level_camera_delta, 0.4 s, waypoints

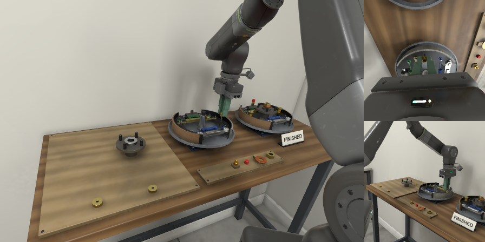R 184 303 737, -1 100 -1, 45 0 -89, 13. Base. Camera 386, 4 43 90, 100 -9 0

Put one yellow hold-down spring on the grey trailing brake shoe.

R500510500500500500487 B500500500
